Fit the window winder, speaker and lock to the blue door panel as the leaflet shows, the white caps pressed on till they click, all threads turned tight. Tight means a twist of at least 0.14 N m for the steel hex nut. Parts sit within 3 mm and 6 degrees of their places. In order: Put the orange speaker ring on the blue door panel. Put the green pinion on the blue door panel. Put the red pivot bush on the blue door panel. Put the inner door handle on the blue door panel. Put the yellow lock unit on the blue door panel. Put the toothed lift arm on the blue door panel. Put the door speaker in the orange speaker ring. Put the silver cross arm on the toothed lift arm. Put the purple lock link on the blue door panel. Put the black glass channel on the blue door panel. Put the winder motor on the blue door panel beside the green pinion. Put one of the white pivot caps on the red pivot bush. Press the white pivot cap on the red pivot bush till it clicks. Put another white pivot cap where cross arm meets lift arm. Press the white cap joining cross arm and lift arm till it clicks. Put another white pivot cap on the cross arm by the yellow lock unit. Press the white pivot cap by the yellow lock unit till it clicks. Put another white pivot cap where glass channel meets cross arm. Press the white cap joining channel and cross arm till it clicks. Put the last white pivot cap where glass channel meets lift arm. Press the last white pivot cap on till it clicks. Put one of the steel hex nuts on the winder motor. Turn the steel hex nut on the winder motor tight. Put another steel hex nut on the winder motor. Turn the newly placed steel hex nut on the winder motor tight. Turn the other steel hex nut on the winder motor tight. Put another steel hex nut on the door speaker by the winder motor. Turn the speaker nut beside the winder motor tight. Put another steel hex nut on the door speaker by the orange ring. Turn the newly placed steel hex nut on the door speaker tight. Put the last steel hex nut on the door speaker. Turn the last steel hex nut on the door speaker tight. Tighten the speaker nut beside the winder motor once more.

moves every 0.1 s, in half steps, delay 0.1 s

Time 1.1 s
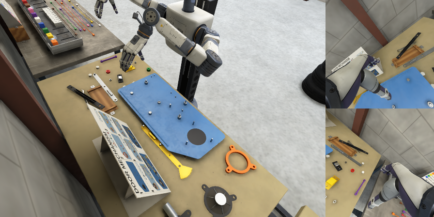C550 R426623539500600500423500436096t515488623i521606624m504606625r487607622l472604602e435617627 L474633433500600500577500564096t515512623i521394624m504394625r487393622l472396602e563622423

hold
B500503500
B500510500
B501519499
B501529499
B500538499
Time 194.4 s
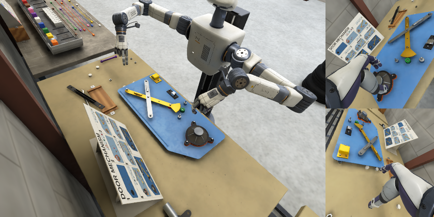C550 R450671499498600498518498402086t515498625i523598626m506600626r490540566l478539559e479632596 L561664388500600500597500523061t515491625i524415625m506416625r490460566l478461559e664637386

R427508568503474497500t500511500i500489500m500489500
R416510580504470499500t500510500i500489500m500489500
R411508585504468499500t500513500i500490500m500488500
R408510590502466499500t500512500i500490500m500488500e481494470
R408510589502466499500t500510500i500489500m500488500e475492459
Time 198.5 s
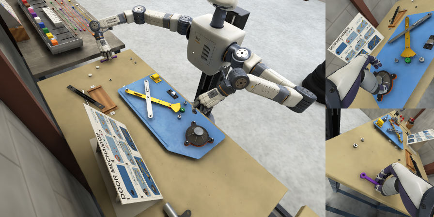C550 R414700534500600501559501419004t515537624i524556625m506555625r490540564l478539558e470640581 L561664388500600500597500523061t515491625i524415625m506416625r490460566l478461559e664637386

Rm500492496r500500497
Rr500500497l501501497
Ri498492497
Rr500500497l500500498
Rl500500498
Rr500501497l500500498
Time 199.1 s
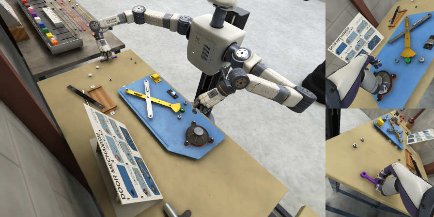C550 R414700534500600501559501419003t515538624i523556625m507555625r490540559l479540553e470640581 L561664388500600500597500523061t515491625i524415625m506416625r490460566l478461559e664637386

hold
Rl500501498
R500500500r499501499
R500488500e498486501
R500470500e501482502
R500440500t501517494r500501499l500501499
R502418499
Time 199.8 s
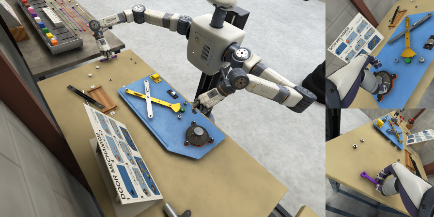C550 R414695534500600501559501419003t515538624i523556625m507555625r490542557l478541551e470637581 L561664388500600500597500523061t515491625i524415625m506416625r490460566l478461559e664637386

R507396496500498500500
R515388489500492500500
R539408471500480500500
R567438453500470500500e505480509
R595472434502458499500e507486510
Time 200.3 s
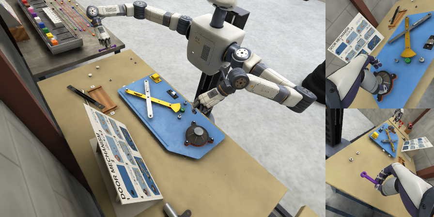C550 R419674530499600500566501425003t515538624i523556625m507555625r490542556l478542551e471631583 L561664388500600500597500523061t515491625i524415625m506416625r490460566l478461559e664637386

R610490423501450498500e502494501
R617500417499446498500e494494487
R618502414499446498500
R621502415499446498500
R623502415499446498500
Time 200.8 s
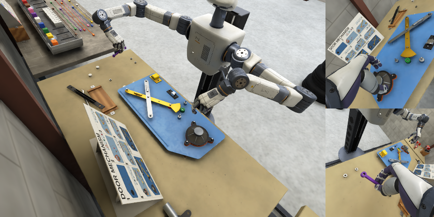C550 R449671509499600501593501463003t515538624i523556625m507555625r490542556l478542551e470630580 L561664388500600500597500523061t515491625i524415625m506416625r490460566l478461559e664637386

R621502415499446498500e477492438
R621502415499446498500e475488426
R621502415499446498500e477482411
R619500416499446498500
R619500416499446498500
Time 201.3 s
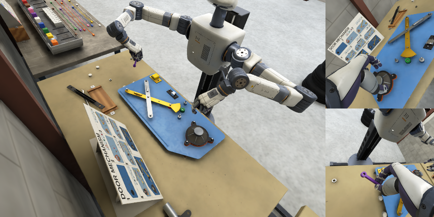C550 R479672488499600501600501509003t515538624i523556625m507555625r490542556l478542551e464627561 L561664388500600500597500523061t515491625i524415625m506416625r490460566l478461559e664638386

R619500416499446498500e490490371
R621502415499446498500e500488362
R617502418500448500500e511488359
R604506429499454498500e520492373
R585512441499462498500
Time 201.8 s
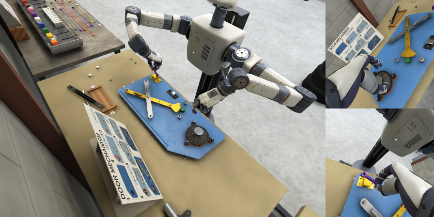C550 R507672468499600501586500551003t515538624i523556625m507555625r490542556l478542551e465624528 L561664388500600500597500523061t515491625i524415625m506416625r490460566l478461559e664637386

R557520460498474499500
R531526478498486501500
R514532492
R507540496500496500500
R503544497499498498500
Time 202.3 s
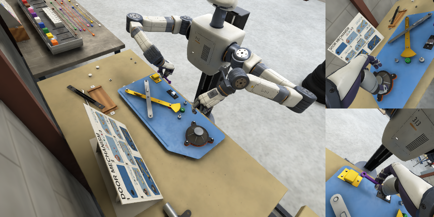C550 R516678462499600500579501562003t515538624i523556625m507555625r490542556l478542551e468628517 L561664388500600500597500523061t515491625i524415625m506416625r490460566l478461559e664637386

R501548498
R500546500e498518501
R501542502
R500524500
R500510500
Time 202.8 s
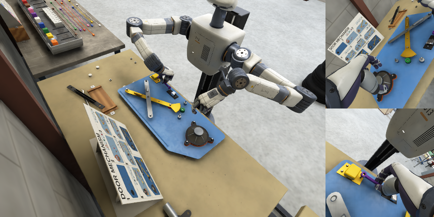C550 R516689462500600500578500562003t515538624i523556625m507555625r490542556l478542551e467633516 L561664388500600500597500523061t515491625i524415625m506416625r490460566l478461559e664637386

hold
hold
R500500500498498501500
R500502500498496501500
R498502501498494501500
R498502501498496499500
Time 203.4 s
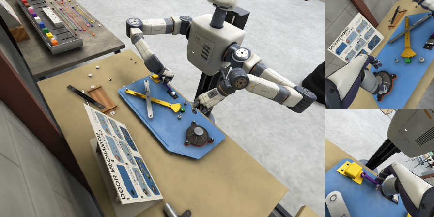C550 R516689462499600499577501564003t515538624i523556625m507555625r490542556l478542551e467633516 L561664388500600500597500523061t515491625i524415625m506416625r490460566l478461559e664637386

hold
hold
hold
R500504500
R500508500500498500500
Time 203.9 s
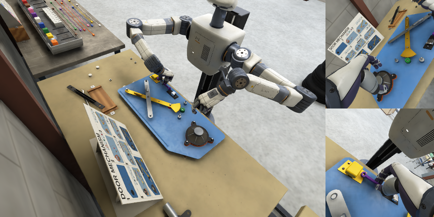C550 R516690462500600498576501565003t515538624i523556625m507555625r490542556l478542551e467633517 L561664388500600500597500523061t515491625i524415625m506416625r490460566l478461559e664637386

R500510500
R500510500
R500514500
R502516499
hold
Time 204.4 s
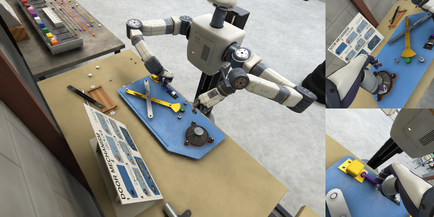C550 R516693462500600498576501565003t515538624i523556625m507555625r490542556l478542551e467635516 L561664388500600500597500523061t515491625i524415625m506416625r490460566l478461559e664637386

hold
hold
Rt500508497i500496498m499496498
Rt501500500i500499500m500499500
Rt500498500i500502500m500502500
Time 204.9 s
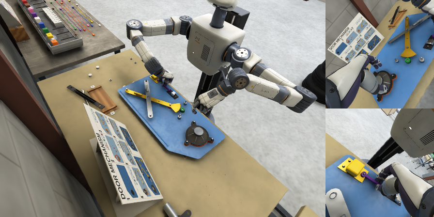C550 R516693462500600498576501565004t515537624i524556625m507556625r490542556l478542551e467635516 L561664388500600500597500523061t515491625i524415625m506416625r490460566l478461559e664637386

Rt500496500i500504500m500504500
Rt500493500i500509500m500509500r500499502l500499501
Rt500493500i500507500r500497503l501498505
Rt500496500i500504500m500505500r500499506l500499504
Rr500499504l501498504
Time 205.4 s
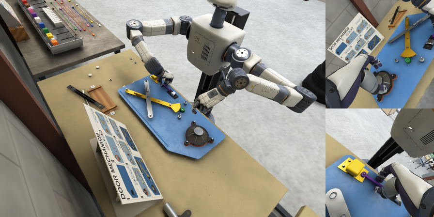C550 R516693462500600498576501565021t515529625i524564625m507565625r490540561l478540555e467635516 L561664388500600500597500523061t515491625i524415625m506416625r490460566l478461559e664637386

Rr500500503l500499504
Rr500500502l501499504
Rr500500502
Rr500500502
R500492500r500500502l500500501
R500478500r500500502
